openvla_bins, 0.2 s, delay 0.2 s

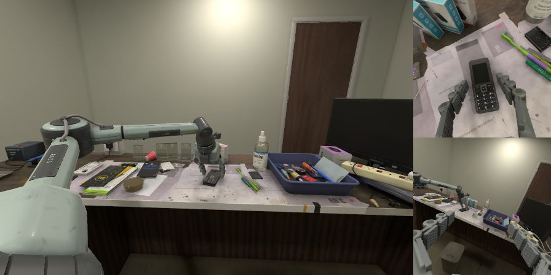R 329 38 80, -24 -17 96, 97 -11 23, 116. L 26 148 696, 16 73 66, 95 8 -32, 68. Camera 1104, 0 -97 -25

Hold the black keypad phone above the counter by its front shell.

128 128 128 128 128 128 255 128 128 128 128 128 128 88
